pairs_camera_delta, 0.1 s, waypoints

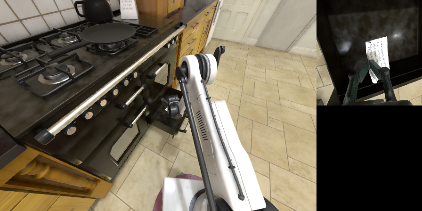R 113 63 1100, 3 41 91, 48 -80 35, 3. Base. Head 5 50. Camera 1187, 0 -64 -77

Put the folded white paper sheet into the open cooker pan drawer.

position x=-1 y=+47 z=+52 rotation rx=-3.5 ry=-0.2 rz=+1.5 grip=+2 | base forward=+1 left=+0 turn_left=+0.0 | head pan=-0.3 tilt=+0.0
